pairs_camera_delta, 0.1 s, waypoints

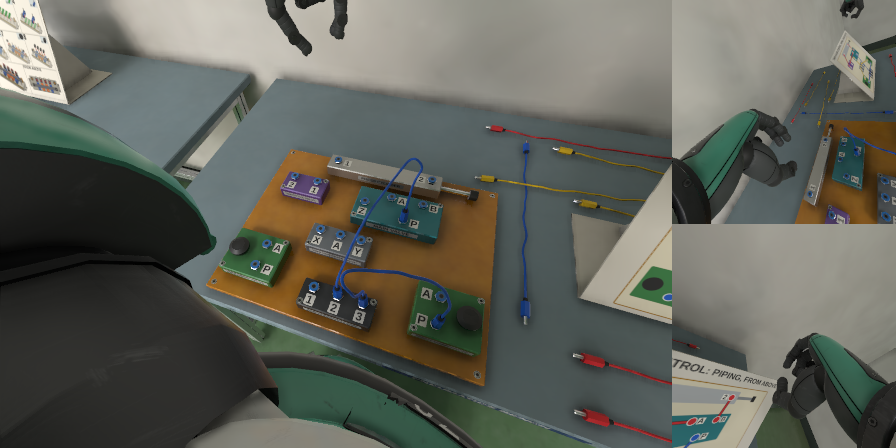R 698 -60 202, 53 28 80, 56 -83 -8, 6, tips 17 32 106, 18 63 108, 6 43 74, -10 41 66, -21 39 60. L -22 -253 386, 35 57 74, -88 47 5, 31, tips 15 -24 124, 24 -70 125, 6 -70 125, -10 -40 66, -21 -39 60. Base. Head 35 52. Camera 1316, -5 -55 -83

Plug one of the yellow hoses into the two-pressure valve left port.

R: position x=+0 y=+0 z=+0 rotation rx=+0.1 ry=-0.1 rz=-0.1 thumb thumb_x=+0 thumb_y=+0 thumb_z=+0 index index_x=+0 index_y=+0 index_z=+0 middle middle_x=+0 middle_y=+0 middle_z=+1 ring ring_x=+0 ring_y=+0 ring_z=+0 little little_x=+0 little_y=+0 little_z=+0 | L: position x=+1 y=+0 z=+0 rotation rx=+0.0 ry=+0.1 rz=+0.3 grip=+1 thumb thumb_x=+0 thumb_y=+0 thumb_z=+0 index index_x=+0 index_y=+0 index_z=+0 middle middle_x=+0 middle_y=+0 middle_z=+0 ring ring_x=-1 ring_y=+0 ring_z=+0 little little_x=+1 little_y=+0 little_z=+0 | base forward=+0 left=+2 turn_left=+0.2 | head pan=-0.1 tilt=-0.1
